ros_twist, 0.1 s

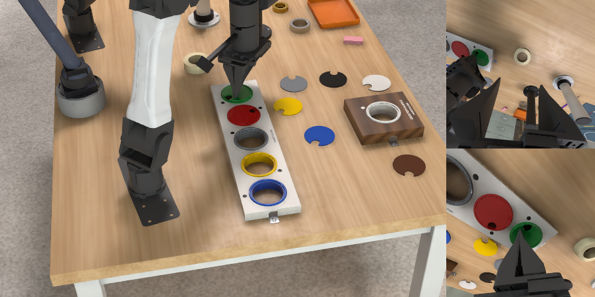R 298 -138 37, -1 0 -100, -66 75 0, 0. L 265 50 175, 12 -11 -99, 4 99 -11, 75. Camera -92 -1248 889, 23 72 -65, 94 -34 -5

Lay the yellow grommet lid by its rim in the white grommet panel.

right_twist: {linear: {x: 0.000, y: 0.000, z: 0.000}, angular: {x: 0.00, y: 0.00, z: 0.00}}
right_gripper: {position: 0.000}
left_twist: {linear: {x: 0.000, y: 0.000, z: 0.000}, angular: {x: 0.00, y: 0.00, z: 0.00}}
left_gripper: {position: 0.075}
